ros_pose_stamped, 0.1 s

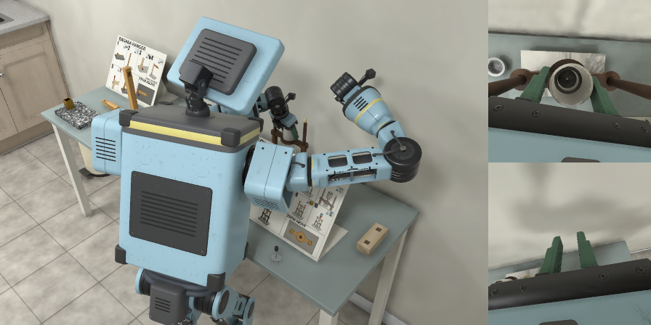R 515 -436 403, 68 -31 -66, -41 -91 0, 24. L 595 -147 183, 34 -22 -91, -54 -84 1, 61. Base. Camera -884 -517 1207, 74 29 -61, 34 -94 -3
right_pose: {position: {x: 0.5152, y: -0.4356, z: 0.4025}, orientation: {x: 0.892, y: -0.189, z: 0.401, w: 0.087}}
right_gripper: {position: 0.0241}
left_pose: {position: {x: 0.5954, y: -0.1468, z: 0.1828}, orientation: {x: 0.939, y: -0.273, z: 0.199, w: 0.061}}
left_gripper: {position: 0.0611}
base: {forward: 0.0000, left: 0.0000, turn_left: 0.000}

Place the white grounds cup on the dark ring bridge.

right_pose: {position: {x: 0.5153, y: -0.4356, z: 0.4025}, orientation: {x: 0.892, y: -0.190, z: 0.401, w: 0.087}}
left_pose: {position: {x: 0.5953, y: -0.1469, z: 0.1828}, orientation: {x: 0.939, y: -0.273, z: 0.199, w: 0.061}}
left_gripper: {position: 0.0683}
base: {forward: 0.0000, left: 0.0002, turn_left: 0.000}
